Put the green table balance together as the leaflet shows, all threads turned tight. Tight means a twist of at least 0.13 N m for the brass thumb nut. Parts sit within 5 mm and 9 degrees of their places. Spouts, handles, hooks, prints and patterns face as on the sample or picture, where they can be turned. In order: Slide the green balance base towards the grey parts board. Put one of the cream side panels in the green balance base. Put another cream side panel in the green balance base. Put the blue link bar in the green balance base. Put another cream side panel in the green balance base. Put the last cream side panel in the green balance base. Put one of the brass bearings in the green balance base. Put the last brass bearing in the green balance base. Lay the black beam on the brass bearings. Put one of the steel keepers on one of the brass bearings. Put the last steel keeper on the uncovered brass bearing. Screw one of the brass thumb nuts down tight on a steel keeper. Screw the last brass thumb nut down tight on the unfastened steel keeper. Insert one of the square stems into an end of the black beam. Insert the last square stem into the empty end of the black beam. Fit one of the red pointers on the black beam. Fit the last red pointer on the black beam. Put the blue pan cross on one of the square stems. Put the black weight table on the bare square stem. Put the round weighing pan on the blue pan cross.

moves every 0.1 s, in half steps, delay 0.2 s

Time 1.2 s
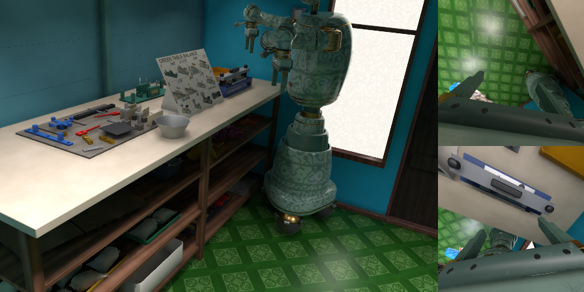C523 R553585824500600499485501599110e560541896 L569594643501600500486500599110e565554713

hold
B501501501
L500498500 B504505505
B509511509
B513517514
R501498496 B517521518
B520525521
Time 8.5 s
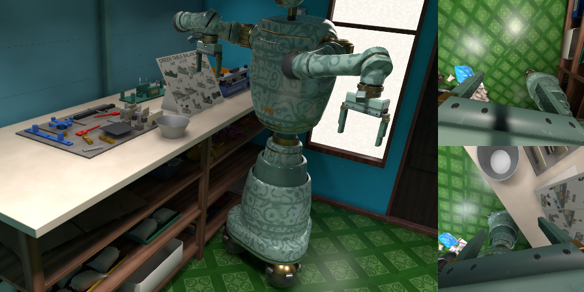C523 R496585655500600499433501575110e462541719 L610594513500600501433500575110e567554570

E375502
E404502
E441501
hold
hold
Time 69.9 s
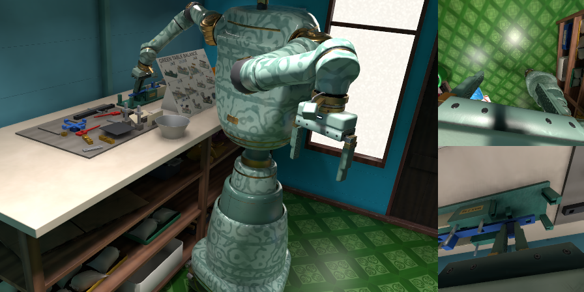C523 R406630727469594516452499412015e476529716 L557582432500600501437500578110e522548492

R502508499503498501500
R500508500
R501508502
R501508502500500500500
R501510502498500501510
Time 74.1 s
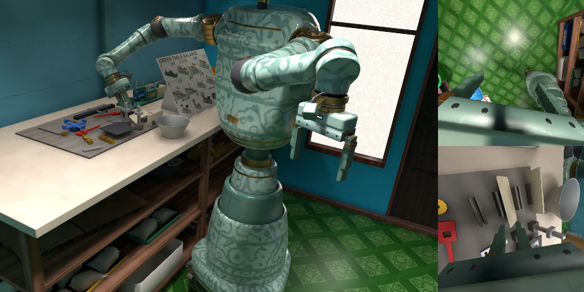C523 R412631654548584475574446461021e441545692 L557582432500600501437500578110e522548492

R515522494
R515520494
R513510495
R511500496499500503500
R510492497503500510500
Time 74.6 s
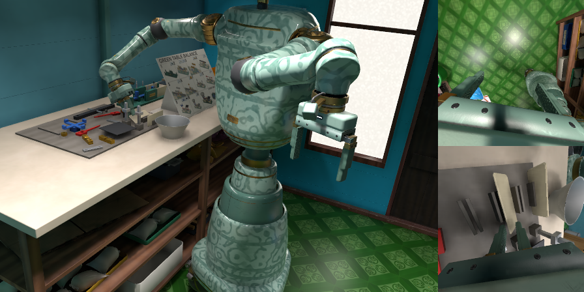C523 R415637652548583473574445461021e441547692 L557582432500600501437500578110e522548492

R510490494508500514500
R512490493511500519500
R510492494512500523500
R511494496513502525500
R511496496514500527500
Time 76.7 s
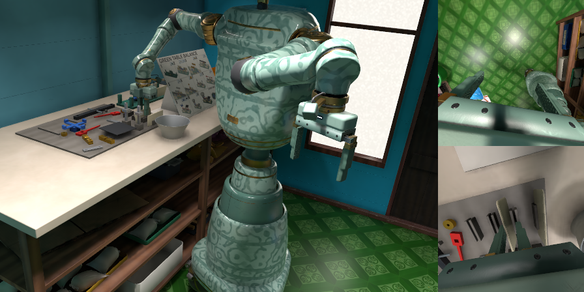C523 R427635658500600498588500452021e458537708 L557582432500600501437500578110e522548492

hold
hold
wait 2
R499490503
R499480503
R500464500
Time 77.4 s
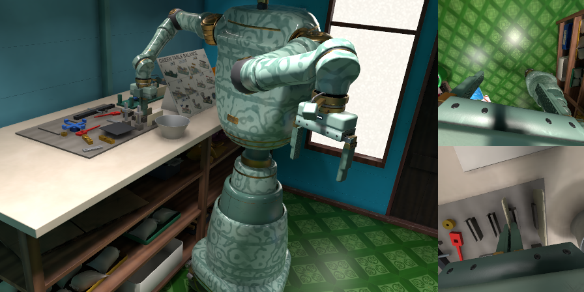C523 R427635658500600498588499452003e458537708 L557582432500600501437500578110e522548492

R502448499
R500434500
R498424501
R496422509
R494420522e541484518
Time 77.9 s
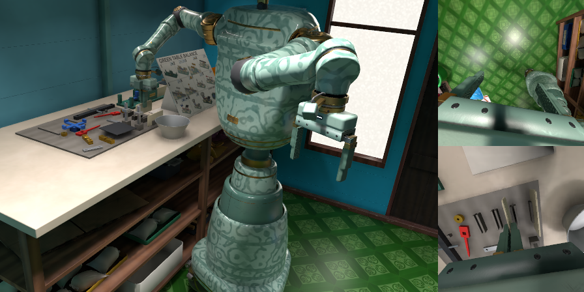C523 R427625658499600498588500452003e463534711 L557582432500600501437500578110e522548492

R489420544e553484522
R483422566
R476430589
R472442602501502497500
R471464612e537482508
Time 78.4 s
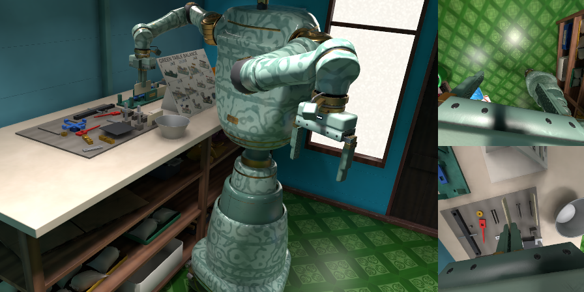C523 R424604667499600498588500452003e475529716 L557582432500600501437500578110e522548492

R471492612e524494505
R473528611503500501500e508504502
R474556609e496510500
R475574599e483520499
R478580592503500501500e473530497
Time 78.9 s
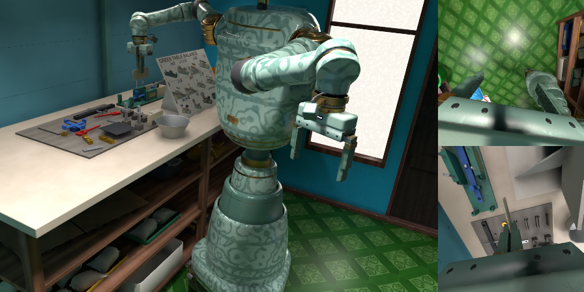C523 R418597692500600498588499452003e483526718 L557582432500600501437500578110e522548492

R482574576e472532496
R486562555503498501500
R492544530
R497526514503500501500
R500512504
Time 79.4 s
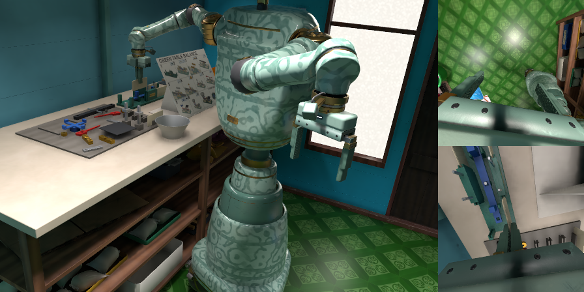C523 R411617716500600499588499452003e477532717 L557582433500600501437500578110e522548492

hold
hold
hold
hold
hold
hold
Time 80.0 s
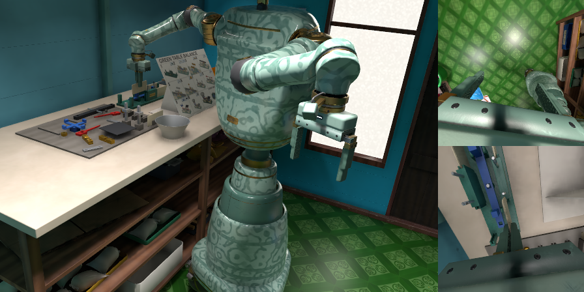C523 R411620718500600500588500452003e476533717 L557582432500600501437500578110e522548492

hold
R501500497
R500502496498500501500
R499506494
R498506492498498501500
R498508492498498501500
R500508496
R500510500
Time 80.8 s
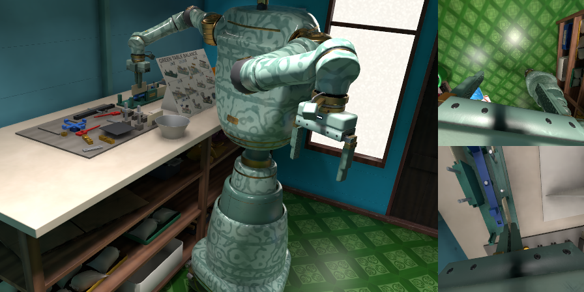C523 R410622716499600499588500452003e475534716 L557582432500600501437500578110e522548492

R500510500
R500510500
R503510501
R503512501
R500510500
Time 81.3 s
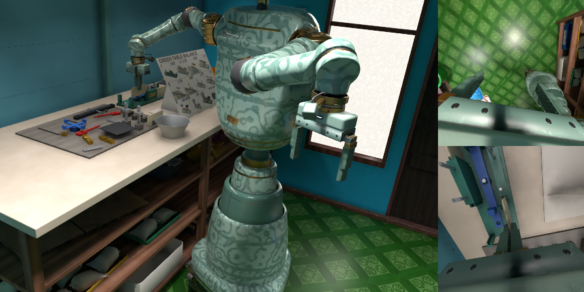C523 R410625716499600498588500452003e474535716 L557582432500600501437500578110e522548492

R500510500
R500510500
R501510502
R501510502
R502512499
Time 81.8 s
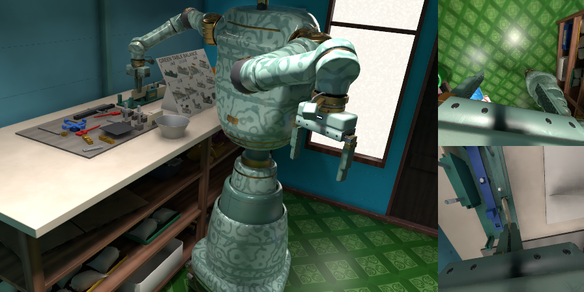C523 R410628716499600498588500452003e473536716 L557582432500600501437500578110e522548492

R500510500
R500510500
R500510500e500510500
R500512500
R501510502
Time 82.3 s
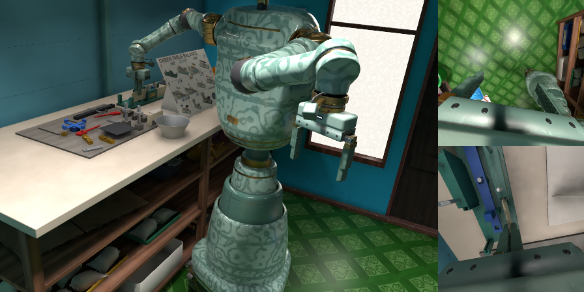C523 R410631716499600498588500452003e471537715 L557582432500600501437500578110e522548492

R503510501
R502510499
R500510500
R500508500500500500510
hold
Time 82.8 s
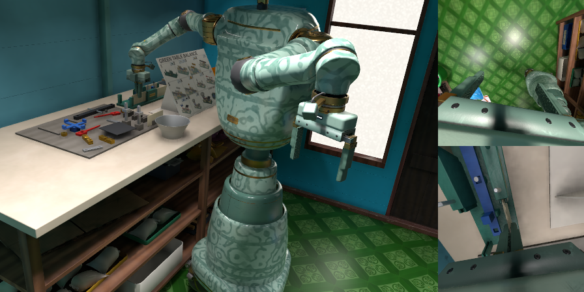C523 R410634716499600498588500452003e471538715 L557582432500600501437500578110e522548492

hold
hold
hold
hold
R500492500
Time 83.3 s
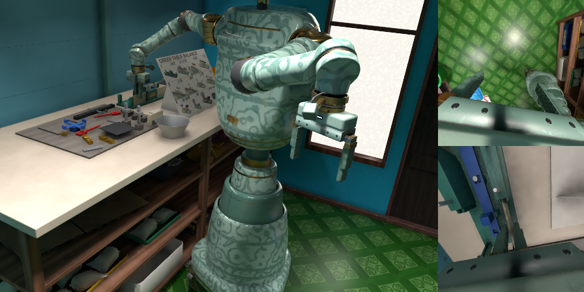C523 R410635716499600498588500452013e470539715 L557582432500600501437500578110e522548492

R500484500
R503472501
R502462499
R503454493
R505446485
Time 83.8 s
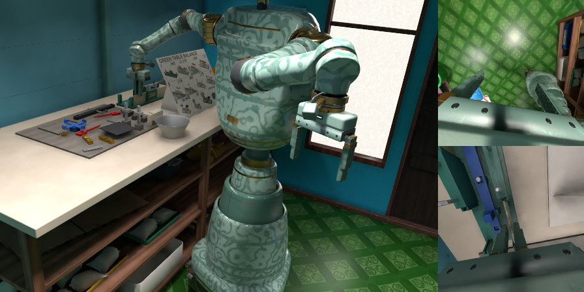C523 R410632716499600498588500452013e472538715 L557582432500600501437500578110e522548492

R512434474e534478510
R519424461
R525412448
R528406441500500500508
R529400436e537466504
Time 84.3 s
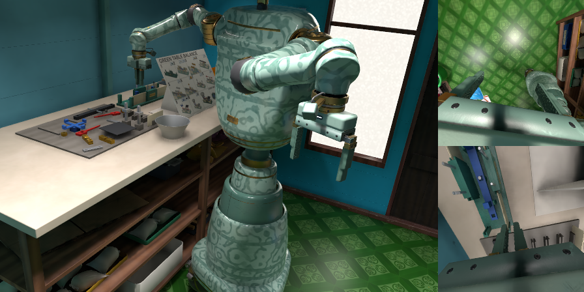C523 R413614709499600499588501453013e479532717 L557582432500600500437500578110e522548492

R529402436e532470502
R529408436e525472499
R530426438e517476497
R532460432e509490499
R534498431e498504501
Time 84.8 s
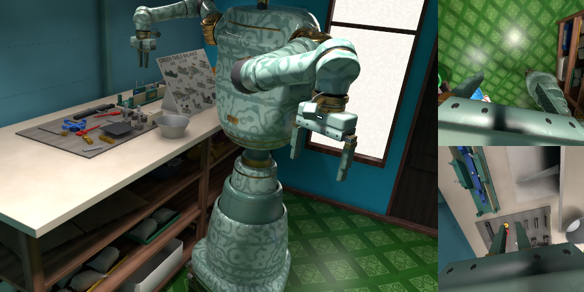C523 R421589693498600500588501453021e488522718 L557582432500600500437500578110e522548492

R533540429e488520503
R533570429
R534586428
R536590427
R535592430500500500500
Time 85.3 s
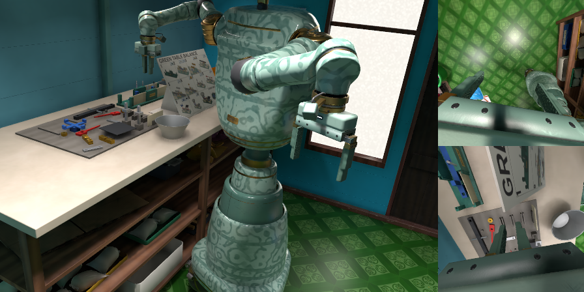C523 R430596675499600500588501453021e487524718 L557582432500600501437500578110e522548492

R534590431
R530580438e434534479
R528568446e440532477
R521548462e455526480
R513530476500500500500
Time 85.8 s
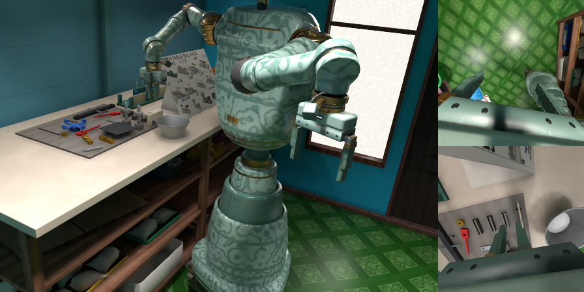C523 R438619658500600500588500453021e472531715 L557582432500600501437500578110e522548492

R505512488
R502504496
hold
hold
R500504500498498501500
R502510499
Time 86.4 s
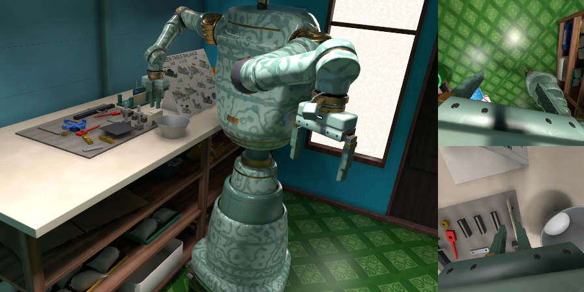C523 R441625653500600500588500452021e464535712 L557582432500600501437500578110e522548492

R502520496497498499500
R504528495
R502530496
R502528499
R500522500
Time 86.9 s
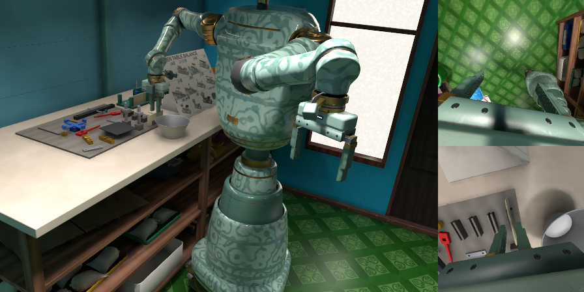C523 R441630652500600498589499454021e462536711 L557582432500600501437500578110e522548492

R500514500498500501500
hold
hold
hold
R500500500500500500479
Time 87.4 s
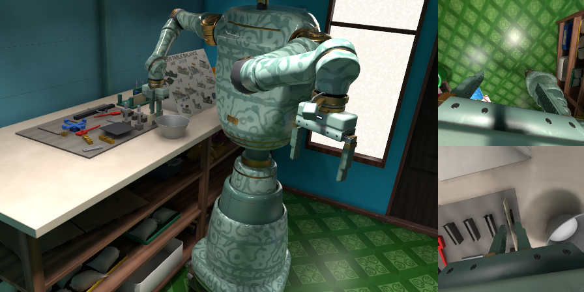C523 R441634652500600498589499454021e460537709 L557582432500600501437500578110e522548492

hold
hold
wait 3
R501492502
R501482502
R500470500
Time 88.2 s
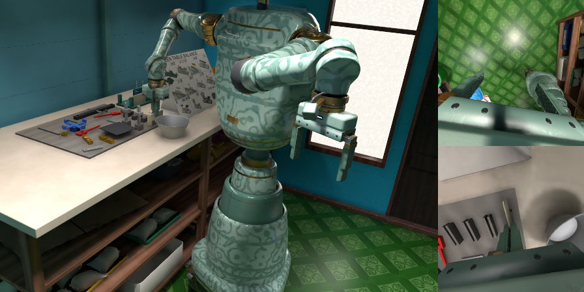C523 R441634652500600498589499454003e460537709 L557582432500600501437500578110e522548492

R500458500
R496446505
R493432511
R487416522e553482522
R481404530e561482524
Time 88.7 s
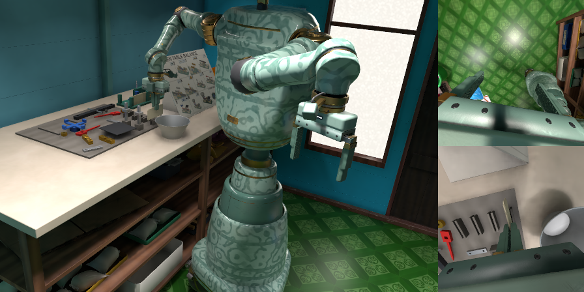C523 R441625652499600498589499454003e465535712 L557582432500600501437500578110e522548492

R476392538500502500500e561480520
R472384542e553476515
R471378545e542474508
R471380545e529472501
R469380546e521470499
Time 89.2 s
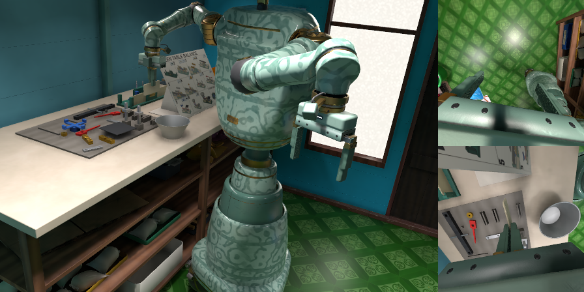C523 R436602659499600498588500453003e480529717 L557582432500600501437500578110e522548492

R469388549502502499500e511468496
R465414555e506470494
R461450563e501476495
R452498573e498490497
R450540581502500499500e493504500
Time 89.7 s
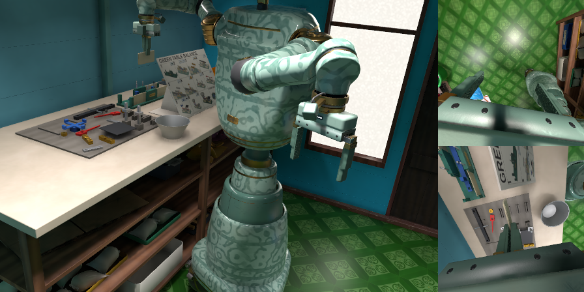C523 R428571673499600499588500453003e485521717 L557582432500600501437500578110e522548492

R450570583
R448582584503500501500
R449590586
R449592586
R449592586e459538494
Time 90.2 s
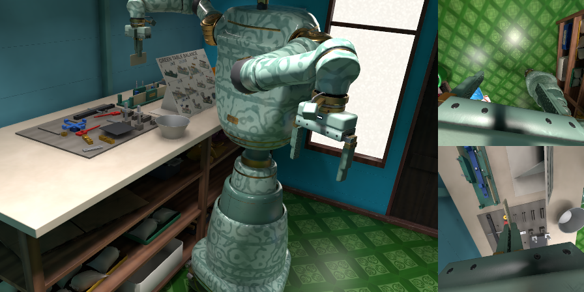C523 R415581693501600498588499453003e483522717 L557582432500600501437500578110e522548492

R450588583504502502500e450542490
R451588582
R453586577
R461576563503500501500
R472562547
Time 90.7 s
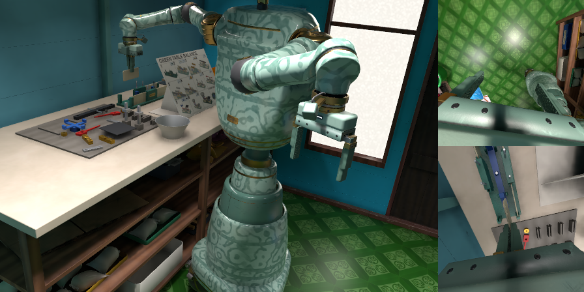C523 R402602712500600499588499452003e471531715 L557582432500600501437500578110e522548492

R484542528
R494526513
R498512504503500501500
hold
hold
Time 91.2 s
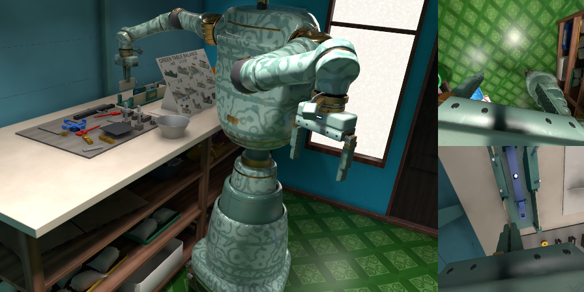C523 R395618725500600500588500452003e460537709 L557582432500600501437500578110e522548492

hold
hold
R501502502498500501500
R501506502
R503508501498498501500
R503508501498498501500
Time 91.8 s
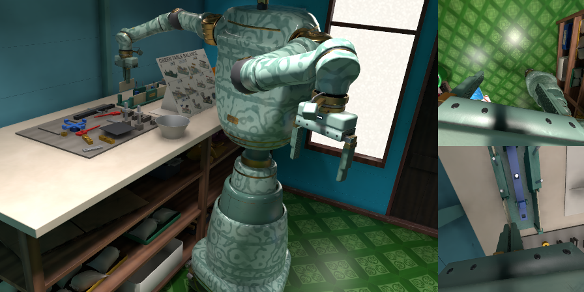C523 R394619725500600500588500452003e460537709 L557582432500600501437500578110e522548492

R503510501
R501510502
R501510502
R500510500
R500510500
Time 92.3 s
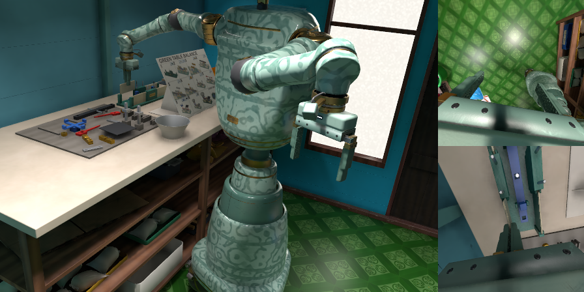C523 R395622725499600499588500452003e459538709 L557582432500600501437500578110e522548492

R500510500
R500512500
R502512499
R502510499
R501510502
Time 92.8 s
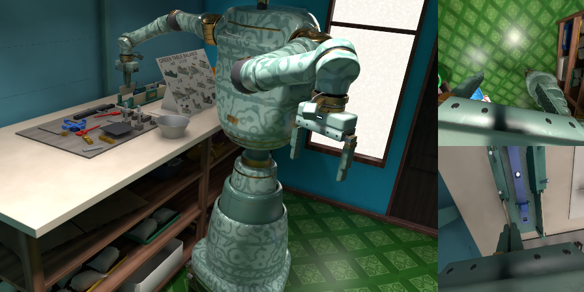C523 R395625725499600499588500452003e458539708 L557582432500600501437500578110e522548492

R501510502
R500510500
R500510500
R502510499
R503510501
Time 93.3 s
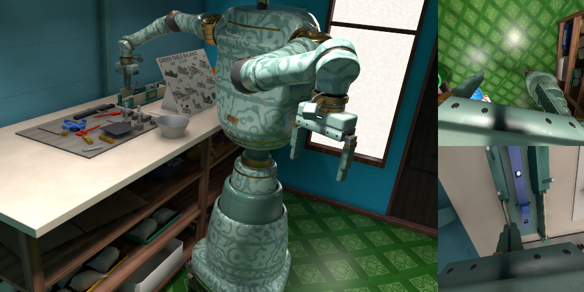C523 R395628725499600499588500452003e456540707 L557582432500600501437500578110e522548492

R501510502
R501512502
R500510500
R500510500
R501510502500500500510
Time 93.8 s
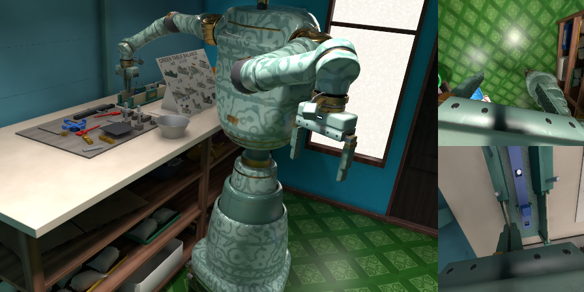C523 R395631725499600499588500452003e455541706 L557582432500600501437500578110e522548492

R500508500
hold
hold
hold
R500492500
